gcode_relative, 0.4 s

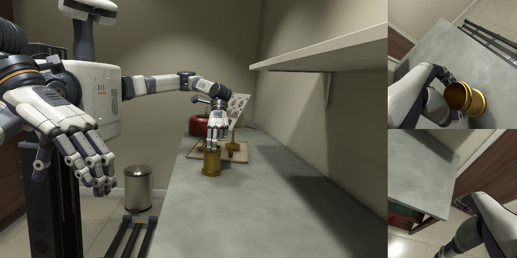R 342 -469 1000, 0 0 -100, 100 0 0, 96, tips 15 -12 123, 21 106 124, 4 106 125, -13 107 122, -28 104 102. L 482 126 908, 1 0 -100, -5 100 0, 56, tips 15 -11 124, 24 -82 125, 6 -83 125, -10 -42 56, -22 -41 51. Base. Camera 582 -774 1147, -19 96 -19, 98 20 3

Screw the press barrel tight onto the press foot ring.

T2 G91 G1 X-0.4 Y-0.8 Z-6.5 A0.0 B-0.3 C-46.0 S41.2
